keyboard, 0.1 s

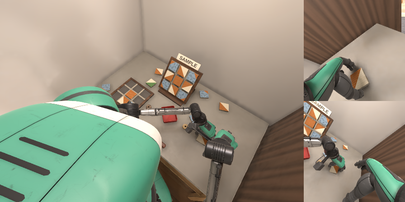R 254 627 182, 1 100 0, 75 0 66, 96, tips 15 -12 123, 21 106 124, 4 106 125, -13 107 122, -28 104 102. L 296 858 288, 2 100 -2, -82 3 57, 68, tips 15 -5 125, 23 -88 126, 6 -88 126, -10 -40 66, -22 -39 59. Base. Camera 890, -1 85 53, 100 1 0

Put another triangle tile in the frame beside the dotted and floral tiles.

L> f3 x11 thumb 0 -13 0 index 0 8 0 middle 0 7 -1
